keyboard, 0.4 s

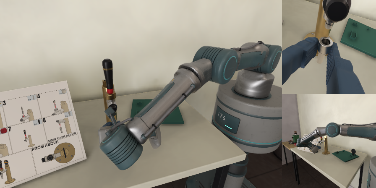R -94 379 518, -18 41 89, 98 0 20, 20. Base. Camera 497, -1 43 90, 100 2 0

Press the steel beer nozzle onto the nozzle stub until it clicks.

> r1 w2 x11
